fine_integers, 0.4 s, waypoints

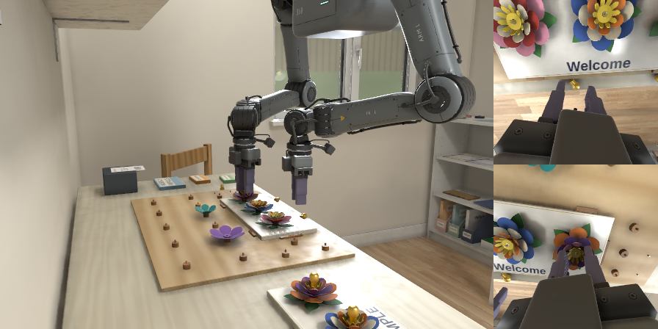R 245 -114 64, 1 0 -100, 32 -95 0, 29. L 143 42 63, 0 0 -100, -26 -97 0, 36. Base. Camera 657 1015 381, -34 -92 -20, -94 35 -1
24453,-11367,6358,-31001,-5057,-115,2862,14295,4152,6293,31106,-4057,-22,3562,0,0,0

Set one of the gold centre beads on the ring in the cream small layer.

24699,-11517,6903,-31010,-5057,-142,3761,14291,4152,6294,31106,-4057,-22,3562,0,13,0
